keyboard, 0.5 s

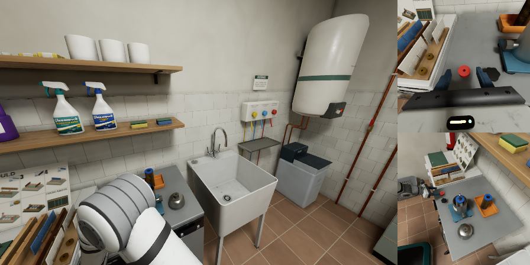R -438 646 405, -48 56 67, 81 0 59, 60. Camera 721, 0 33 94, 100 0 0

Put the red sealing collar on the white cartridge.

> a12 f27 w13
